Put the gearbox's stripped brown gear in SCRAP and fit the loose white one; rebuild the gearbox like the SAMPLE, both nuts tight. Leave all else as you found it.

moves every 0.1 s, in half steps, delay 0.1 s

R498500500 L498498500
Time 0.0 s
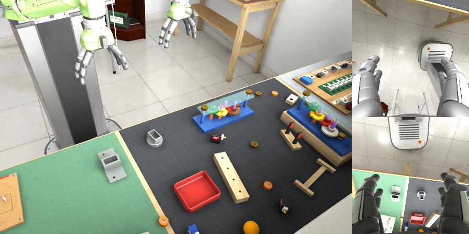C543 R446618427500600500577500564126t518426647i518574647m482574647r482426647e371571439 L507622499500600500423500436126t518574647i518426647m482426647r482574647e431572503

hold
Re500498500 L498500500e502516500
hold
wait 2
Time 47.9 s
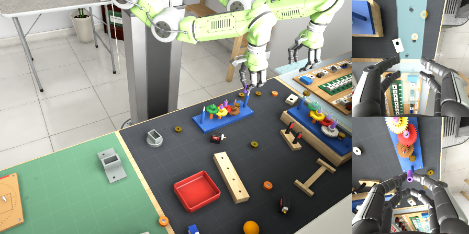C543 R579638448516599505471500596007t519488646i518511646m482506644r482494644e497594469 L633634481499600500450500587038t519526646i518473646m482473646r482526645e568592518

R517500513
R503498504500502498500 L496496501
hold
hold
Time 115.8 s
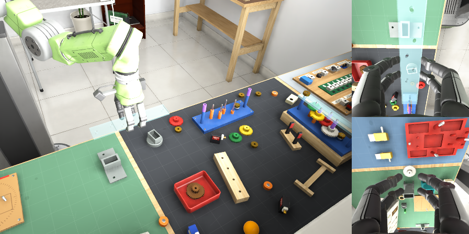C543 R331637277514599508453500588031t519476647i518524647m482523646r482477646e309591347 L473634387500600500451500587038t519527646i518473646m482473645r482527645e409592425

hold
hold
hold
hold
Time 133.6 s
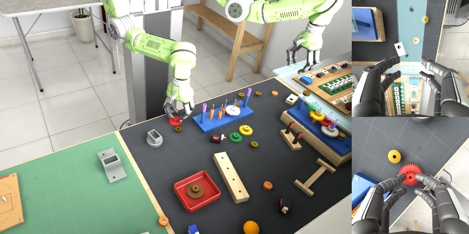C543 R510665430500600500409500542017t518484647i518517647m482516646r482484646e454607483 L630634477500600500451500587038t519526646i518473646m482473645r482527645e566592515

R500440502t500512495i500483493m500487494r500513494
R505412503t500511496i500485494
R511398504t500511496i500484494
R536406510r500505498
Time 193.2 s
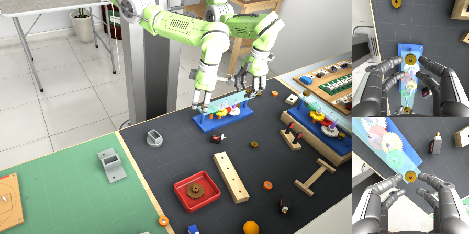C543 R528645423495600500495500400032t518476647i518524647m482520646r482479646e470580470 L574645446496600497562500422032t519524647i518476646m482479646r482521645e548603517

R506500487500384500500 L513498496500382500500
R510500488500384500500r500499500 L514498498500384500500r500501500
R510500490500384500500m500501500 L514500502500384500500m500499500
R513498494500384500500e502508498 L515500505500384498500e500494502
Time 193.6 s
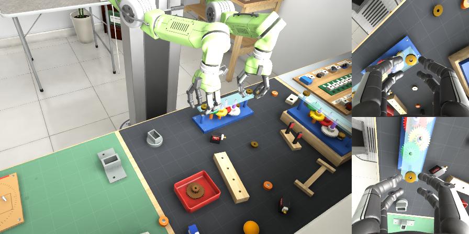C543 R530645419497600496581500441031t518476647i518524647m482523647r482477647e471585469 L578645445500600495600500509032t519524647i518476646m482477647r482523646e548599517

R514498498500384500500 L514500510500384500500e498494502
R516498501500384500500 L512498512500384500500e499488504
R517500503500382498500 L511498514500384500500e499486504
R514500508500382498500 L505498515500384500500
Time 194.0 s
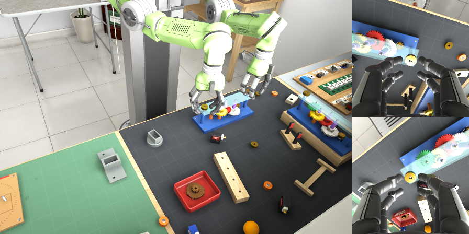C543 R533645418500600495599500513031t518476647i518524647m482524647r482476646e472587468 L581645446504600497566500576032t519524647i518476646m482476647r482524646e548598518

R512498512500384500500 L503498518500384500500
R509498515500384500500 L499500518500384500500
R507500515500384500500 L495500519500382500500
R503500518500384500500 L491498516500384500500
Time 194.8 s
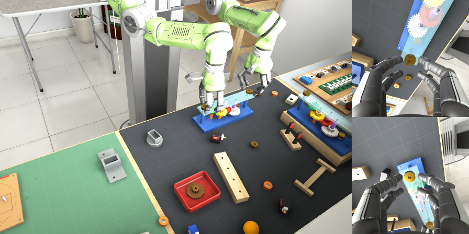C543 R536646424505600502469500595031t518476647i518524647m482524647r482476646e472592469 L580646453502600504414500551032t519524647i518476646m482476647r482524646e547590520

R488502512500384500500t500503500i500497500m500497500r500503500 L482500503500382500500t499496499i500502500m500503500r500498500
R485500509500384500500t500505500i500494500m500495500r500505500 L482500499500382500500t499494499i500504500m500505500r500495500e498484502
R485500507500392500500m500495500e500508500 L485500495500392500500t500494500m500505500e500498500
R489500504500432500500t500505500i500494500m500495500r500505500e500500500 L489498498500434500500t500496500i500504500m500505500r500495500e500504500
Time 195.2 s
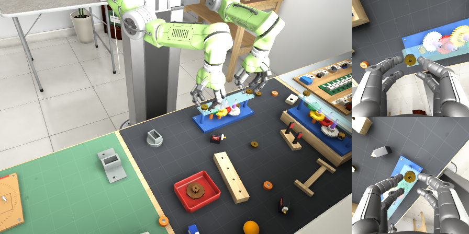C543 R534646427502600505407500537026t518479647i518522647m482522647r482478647e471595469 L576646453498600505406500466027t518521646i518478646m482478647r482522646e547585521

Rt500502499i500496499m500497499r500503499 L496498499500476500500t500501500i500504500m500504500r500496500
R498498502500496500500t500510496i500485494m500486495r500514495 Lt500499500i500500501m500501500r500499500
Rt500518491i500474487m500476488r500524488 Lt500490497i500512496m500511496r500489496
R500498500500508500500t500525488i500466481m500471483r500529484 L500498502500508500500t500481492i500524489m500523489r500478489
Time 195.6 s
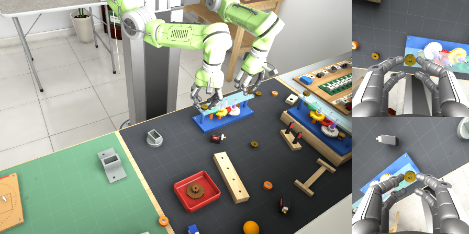C543 R533646427500600505400500507020t518481646i518518647m482515645r482485645e471595469 L575646452497600504420500440024t518519647i518480647m482483647r482517646e547586521

R506498499500550500500m500480488r500520488 L505498505500548500500t500475488i500534482m500531483r500470483
R512498498500592500500t500524489i500466482m500480490r500520490 L512498508500592500500t500479490i500529486m500518490r500482491
R513498494498612500500t501524489m500481490r500519490 L515498505500612500500t500481492i500526488m500514493r500486494
R510498490498618500500i500467483 L516498501498616498500t500482493i500524490m500511495r500489496
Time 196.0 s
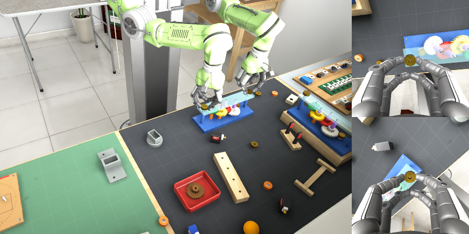C543 R534646427502600505409499541018t518483646i518517646m482505641r482495641e471593469 L576646453498600505404500471018t518516646i518482646m482495641r482506641e547587521

R508498488500618500500t501522490i500469484m500483490r500517490 L516498497498616498500t500484494i500521492m500510496r500490496
R504498487500616500500t500521491i500471486m500484492r500515492 L515498495500618500500t500485494i500519493m500508497r500493497
R500498486498616500500t500520492i500473487m500486493r500514493 L513498492500618500500t500487495i500515494m500505498r500496498
R497498484498616500500i500474488m500487494r500513494 L510498488500616498500t500490496i500512496m500502499r500499500
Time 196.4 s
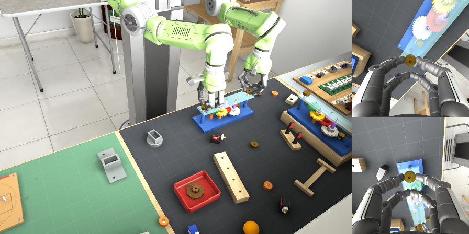C543 R537646423505600501484500599018t518482646i518516646m482505642r482495642e472590469 L580646452503600504423500564019t519517647i518482646m482494643r482506642e547592520

R493498485500618500500t500519492i500475489m500488494r500512494 L506498487500616498500t500491497i500509497m500499500r500501501
R490498488500618500500t500517493i500477490m500490495r500510495 L504498485500616500500t500492497i500507498m500498501r500502501
R486498490500616500500t500515494i500479491m500492496r500508496 L499498484500616500500t500493498m500498501r500503501
R484498493500616500500t501514494i500481492m500494497r500506497 L495498485500618500500i500506498m500498501
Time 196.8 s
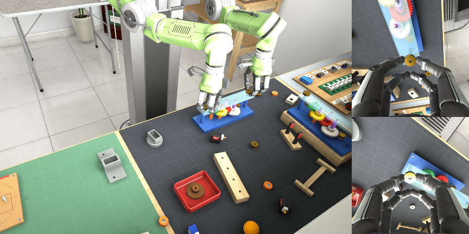C543 R536646420504600497557500582018t518482646i518517646m482505642r482494642e472587469 L582646450505600501488500599020t519517647i518482646m482493643r482508643e548595519

R483500495500616500500t501513495i500482493m500495498r500505498 L491498485500618500500t500494498m500498501r500502501
R481500497500616500500i500483493r500504498 L489498486500616500500i500505499m500498501r500502501
R480498503500618500500m500495498 L486498488498616500500m500498501
R481498505500618500500t500512495 L483498493498616500500t499494498r500502501
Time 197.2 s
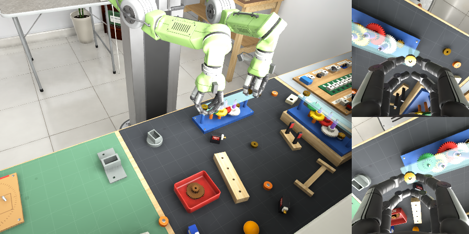C543 R532646418500600495600500498019t518483646i518517646m482506642r482494642e471583469 L580646446503600496577500564020t519518647i518481646m482490645r482510644e548599518

R483500509500618500500m500496498r500504498 L481498495500616500500i501504499m500498500
R484500513500616500500 L482500499500616500500i501504499m500498500r500502500
R486498515500616500500e498486500 L480500503500616500500t500495498i501503499e501532494
R489500516502616500500m500495498r500505498 L481498507500618500500t500494498i501504499
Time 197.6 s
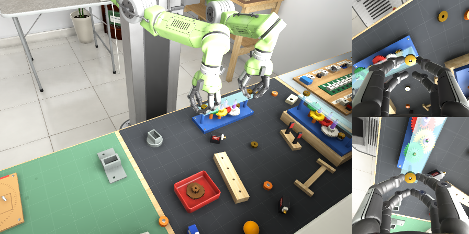C543 R529646419496600496570500429019t518483646i518518646m482506642r482494642e470579469 L577646445499600495600500493020t518518647i518481647m482489645r482512645e548600517

R493498517502616500500 L484500511500618500500t500491497i501508498m500504499r500497499
R497498519500618500500t500512495i500480492m500494497r500506497 L486500513500616500500t500488496i501512496m500508497r500492497
R501500520500618500500 L489498516500616500500i501513495m500508497r500491497
R503498518500616500500t500509497i500485495m500495498r500505498 L491498518500616500500t500492497i501510497m500503499r500496499
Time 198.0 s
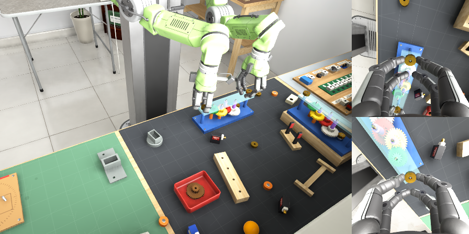C543 R528646423495600501480500402019t518483646i518518646m482506642r482494642e470579470 L574646447495600497549500413019t519517647i518482647m482493643r482508643e548606517

R507498517500616500500t500503499i500495498m500499499r500501499 L495500519500616500500t500497499i500503499m500498501r500502501
R509498515500608500500t500499500i500501500m500501500r500499500 L499498518500608500500t500501500i500499500m500496501r500505501
R506498509500568500500t500499500i500501500m500501500r500499500 L498496513500568500500t500502500i500499500m500495501r500505501
R500496502500518500500t500498500i500501500m500502500r500498500 L499496504500516500500t500502500i500498500m500495501r500505501
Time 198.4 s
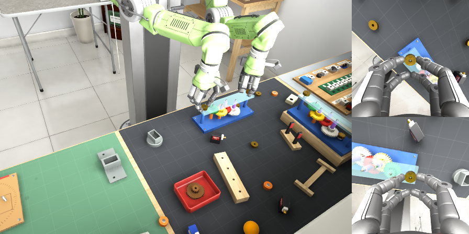C543 R530646426497600504419500441021t518482646i518519647m482507642r482493642e470579470 L573646450495600501477500403021t519518647i518481647m482492644r482509644e548607517

R495494497500460500500t500498500i500502500m500503500r500497500 L497496494500456500500t500502500i500497500m500496501r500504501
R490496492500414500500t500495499i500505499m500508501r500492501 L498496488500410500500t500505500i500495500m500492501r500508501
R490498490500392500500t500496500i500504500m500512503r500489503 L502498486500392500500i500497499m500491501r500509501
R490498488500390500500i500502500m500511503r500489503 L504498485500388500500m500491501r500508501
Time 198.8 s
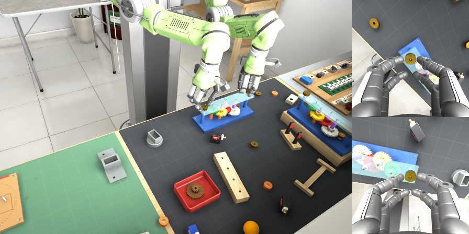C543 R529646426496600503434500425027t518479646i518522647m482510643r482489643e470580470 L573645449495600500501500400028t519522647i518477647m482486645r482515645e548606517

R495498485500390500500m500509503r500492503 L506498487500388500500t499500499m500494501r500505501
R497498484500390500500r500495501 L508498488500388500500r500503501
R502500486500392500500t501500500m500503501r500497501 L511500492500388500500i500500501
R504500487500392500500 L513498494500388500500
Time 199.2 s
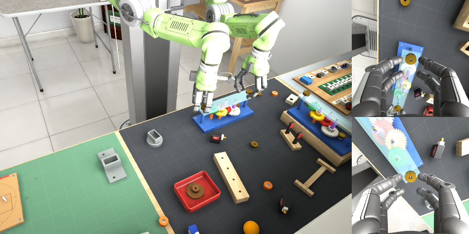C543 R528645422495600500510500400032t518476646i518524647m482522646r482478646e470583470 L574645446496600496575500434032t518524647i518476646m482477646r482523646e548603517

R506498489500390500500m500501500 L514498498500390500500
R508498490500390500500r500499500e502508498 L514498502500390500500e500494502
R511500492500390500500e502498498 L515500504500390500500e500496502
R513500494500390500500 L515500505500388498500
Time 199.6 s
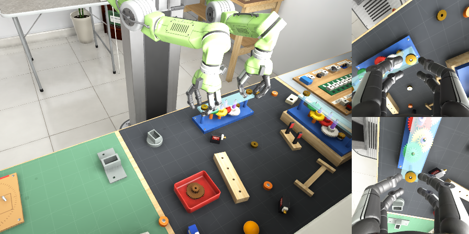C543 R530645419497600496579500439032t519476646i518524647m482524647r482477646e471586469 L578645445500600495599500511032t518524646i518476647m482477646r482523646e548600517

R516498497500392498500 L512498510500388498500
R514498502500392498500 L508498513500388500500
R513500506500390500500 L507498515498388500500
R514500508500390500500 L505498517498388500500
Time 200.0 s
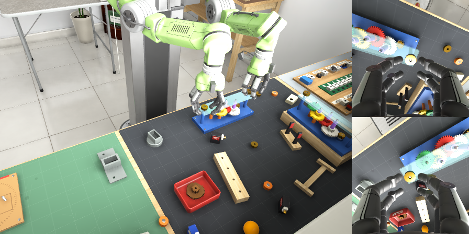C543 R533645418501600495599500516032t519476646i518524647m482524647r482476646e471588469 L581645446504600497558500581032t518524646i518476647m482477646r482523646e548597518

R512498510500390500500 L501500518500388500500
R511498514500390500500e502504500 L499500516500388500500e498488502
R507500515500390500500 L495500515500390500500
R505502515500390498500 L493500516500388500500
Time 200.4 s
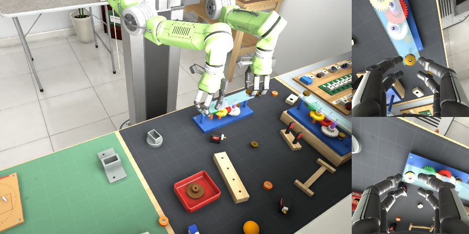C543 R536646420504600497555500583032t519476646i518524647m482524647r482476646e472590468 L582645450505600501479500598032t518524646i518476647m482477646r482523646e548594519

R501502516500392498500 L488502514500388500500
R497500519500390500500t500502500i500497500m500497500r500502500 L486502511500388500500t500498500i500504499m500502500r500498500
R493500517500390500500t500504500i500495500m500495500r500504500 L485500509500388500500t500496500i500506499m500504500r500495500
R492500514500398500500t500504500r500504500 L485498507500398500500t500496500i500506500
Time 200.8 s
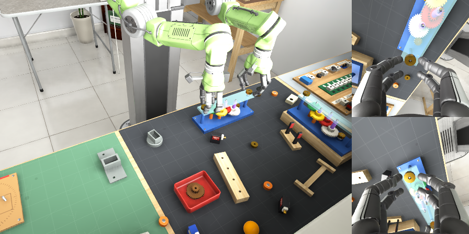C543 R536646424505600502466500594029t519477646i518522647m482522646r482477646e472593469 L579646453502600505408500540029t518523646i518478647m482477646r482523646e547588520

R495500509500438500500t500504500i500495500m500495500r500504500 L489498504500436500500t500496500i500504500m500504500r500495500e498494502
R497500505500478500500t500499500i500496500m500496500r500504500 Lt500496500i500499500m500504500r500496500
Rt500503499i500495499m500495499r500505499 L498500502t500494498i500511496m500510497r500490497
Rt500518493i500476489m500477489r500523490 Lt500480491i500532484m500529486r500471485
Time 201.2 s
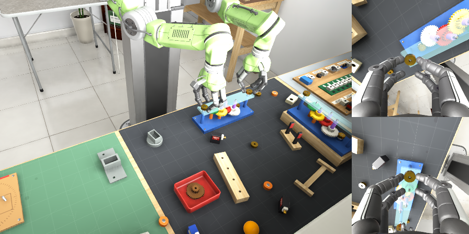C543 R535646426504600504433500574023t519479647i518518647m482517646r482482646e472595469 L577646453500600505400500502022t518518647i518480647m482483646r482517646e547587521

R500498500500508500500t500530485i500461475m500462476r500538477 L500500502500508500500t500469482i500546470m500540473r500459472
R503498495500546500500t500533481i500457470m500463473r500537474 L506498499500546500500t501473485i500540475m500527482r500472481
R504498489500586500500t500531484i500459474m500472482r500528482 L510498498500588500500t501474487i500538479m500523487r500477487
R504498487500606500500t500528486i500462477m500476485r500525485 L513498494498608500500t500476489i500535482m500520489r500480489
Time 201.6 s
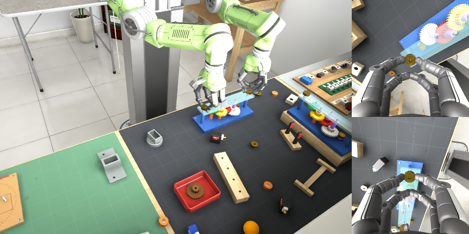C543 R536646425504600503445500583017t519482645i518516645m482504640r482494641e472594469 L578646453501600505401500516017t518516645i518483646m482495641r482504641e547588521

R500498486498610500500t500526487i500463479m500477487r500523487 L511498492498612500500t500478490i500534483m500519490r500481490
R496498487498608500500t500525488i500465481m500479488r500522488 L508498488500612498500t500479491i500532485m500517491r500483491
R494498487500610500500t500524489i500467482m500481489r500520489 L506498487500612498500t500481492i500530486m500515493r500485492
R490498488500610500500t500522490i500469484m500482490r500519490 L504498485500610500500t500482493i500527488m500513494r500487494
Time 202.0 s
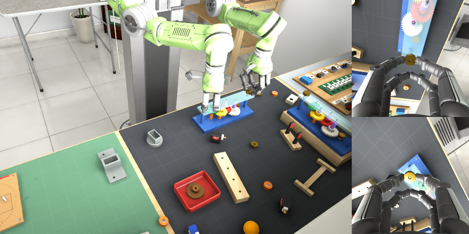C543 R537646422505600499521500598017t519482646i518516646m482504641r482494642e472591469 L581646451504600503445500583018t519517646i518483646m482494642r482505642e547592520

R486498490500610500500t500521491i500470485m500483491r500517491 L500498486500612500500t500483493i500525489m500511495r500489495
R484498493500608500500i500472486m500485492r500516492 L496498487500612500500t500485494i500522491m500509496r500491496
R483498495500608500500t500519492i500472487m500486492r500515492 L492500487500612500500t499487495i501520492m500507497r500493497
R482498499500610500500i500474488m500487493r500514493 L490500488500612500500t499488495i501518493m500505498r500496498
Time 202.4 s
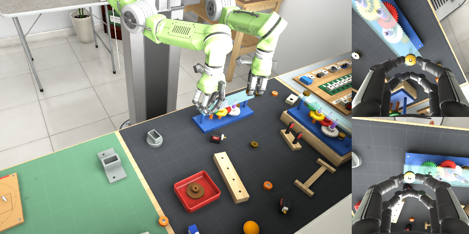C543 R535646419503600496586500551018t519482646i518516646m482504642r482494642e472588469 L582646448505600499525500597018t519517646i518483646m482494642r482505642e548595519

R480498501500610500500t500518493r500513493 L486498490500612500500t500489496i501516494m500503499r500497499
R481498505500610500500t500517493i500475488m500488494r500512494 L484498493500612500500t500490497i501514495m500502499r500498499
R483498509500610502500i500475489m500489495 L485500495498612500500i501514495m500501499r500498499
R484498513500610502500t500515494i500477490m500490495r500510495 L484500499498612500500t500491497i501513496r500499500
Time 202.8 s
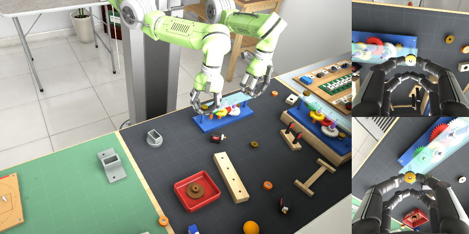C543 R531646418498600495592500462018t518483646i518517646m482505642r482494642e471583469 L579646445502600495593500537019t518518647i518483646m482493643r482506643e548599517

R486498515500610500500i500478491m500491496r500509496 L482500501500612498500i501512496m500501500
R489500516500608500500t500513495i500479491m500492496r500508496 L483500505500612498500t500492497i501511496m500500501r500501500
R491500518502608500500i500480492m500493497r500507497e500486500 L483500509500612500500i501510496m500499500e501528496
R495500519502608500500t500512496i500481492m500494497r500506497 L486500511500610500500t500493497i501509497m500499500r500501500
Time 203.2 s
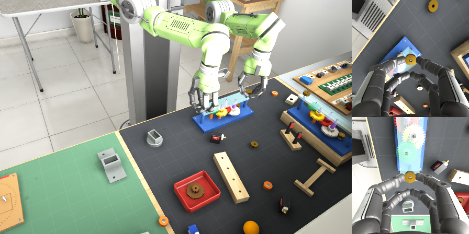C543 R528646420495600497544500410018t518483646i518517646m482505642r482493642e470580469 L576646445499600495594500465019t518518647i518483647m482492643r482507643e548601518

R499500520500610500500t501511496m500495498 L488500512500612500500i501509497
R501500520500610500500i499482493r500505498 L491500516500612500500t500490497i501513496m500502499r500498499
R505500517500610500500t501510496i499483493m500497498r500504498 L493500517500610500500t500488495i501517493m500507497r500494497
R509500517500610500500t500509497i499484494m500498499r500503499 L497500517500610500500t500486495i501519493m500508497r500492497
